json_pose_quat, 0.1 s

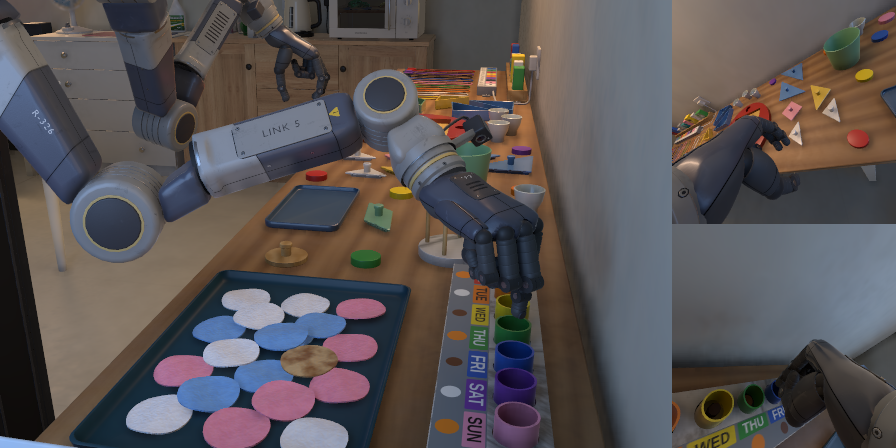R 663 -189 77, 23 -19 -96, 73 -61 30, 0, tips 21 44 80, 17 48 125, 6 44 75, -10 40 66, -22 39 60. L 261 552 142, 0 0 -100, -94 -34 0, 45, tips 16 -17 124, 24 -77 126, 6 -77 125, -10 -41 66, -21 -39 59. Base. Camera 621 -814 384, -19 92 -35, 98 21 -1
{"right": {"position": [0.663, -0.189, 0.077], "rotation": [0.135, 0.895, 0.420, 0.064], "gripper": 0.000, "thumb": [0.021, 0.044, 0.080], "index": [0.017, 0.048, 0.125], "middle": [0.006, 0.044, 0.075], "ring": [-0.010, 0.040, 0.066], "little": [-0.022, 0.039, 0.060]}, "left": {"position": [0.261, 0.552, 0.142], "rotation": [0.001, -0.820, 0.573, -0.001], "gripper": 0.045, "thumb": [0.016, -0.017, 0.124], "index": [0.024, -0.077, 0.126], "middle": [0.006, -0.077, 0.125], "ring": [-0.010, -0.041, 0.066], "little": [-0.021, -0.039, 0.059]}, "base": [0.000, 0.000, 0.000]}

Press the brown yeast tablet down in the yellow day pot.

{"right": {"position": [0.664, -0.146, 0.075], "rotation": [0.135, 0.896, 0.419, 0.064], "ring": [-0.010, 0.040, 0.067]}, "left": {"ring": [-0.010, -0.041, 0.065]}}
